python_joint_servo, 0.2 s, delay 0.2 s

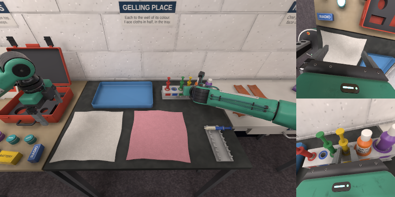R joints 73 45 -93 97 14 -52 -97, 764 -243 865, 86 0 -51, 0 -100 0, 27. L joints 54 67 -42 115 84 -108 -48, 495 394 966, 0 -1 -100, 100 1 0, 110. Torso joints 591. Base. Head 0 44. Camera 137 1 1386, 72 0 -70, 0 -100 0
right.servo_j([1.275, 0.790, -1.626, 1.688, 0.251, -0.901, -1.691])
right.gripper.move(0.027)
left.servo_j([0.941, 1.172, -0.739, 2.014, 1.460, -1.879, -0.833])
left.gripper.move(0.110)
torso.move(0.591)
base.move(0.000, 0.000, 0.000)
head.move(0.001, 0.770)

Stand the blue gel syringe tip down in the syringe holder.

right.servo_j([1.278, 0.812, -1.623, 1.733, 0.251, -0.925, -1.689])
head.move(0.002, 0.769)
